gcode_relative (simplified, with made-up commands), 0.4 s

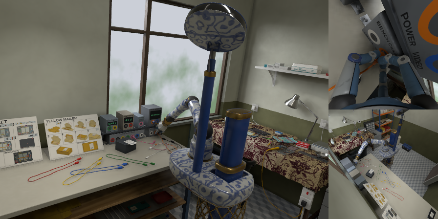R 766 -193 45, 68 1 -74, 37 -87 33, 8, tips 0 -16 145, -4 -3 133, -12 6 145. Base. Camera -873 1087 818, 75 -61 -26, -61 -79 9

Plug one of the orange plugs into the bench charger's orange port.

G91 G1 X-8.4 Y0.2 Z0.3 A0.0 B0.0 C0.0 S0.0
M100 (thumb) 0.0 -21.9 12.0
M100 (index) 5.2 1.9 1.9
M100 (middle) -26.9 14.6 19.2
M100 (base) 0.3 -0.1 0.0
